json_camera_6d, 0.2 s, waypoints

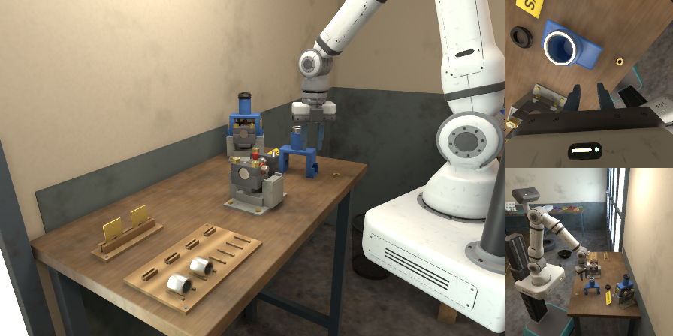R 167 -63 984, 1 93 36, 100 -4 6, 32. Base. Camera 407, -2 -93 -36
{"arm": {"position": [0.167, -0.063, 0.984], "rotation": [-0.071, -0.355, 0.932, 0.997, -0.038, 0.062], "gripper": 0.032}, "base": [0.000, 0.000, 0.000]}

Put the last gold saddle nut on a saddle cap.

{"arm": {"position": [0.213, -0.054, 1.010], "rotation": [-0.502, -0.301, 0.811, 0.865, -0.196, 0.462], "gripper": 0.032}, "base": [0.000, 0.000, 0.000]}
